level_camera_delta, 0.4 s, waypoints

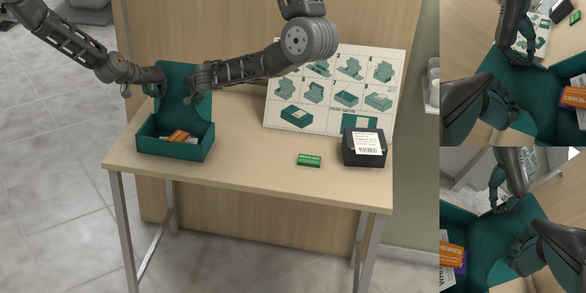R -74 849 1412, 16 91 38, -55 -24 80, 0, tips 14 45 121, 19 56 125, 4 57 124, -12 57 122. L -207 852 1447, 5 91 40, -86 24 -44, 0, tips 13 -44 121, 21 -55 124, 4 -58 125, -12 -60 123. Base. Camera 1807, -1 59 81, 100 1 0

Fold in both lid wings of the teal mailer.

R503500496495482495501t502503499i500498499m501499500r500500499 L496499498498519505500t503497499i500501499m500501499r500500499 B500500500
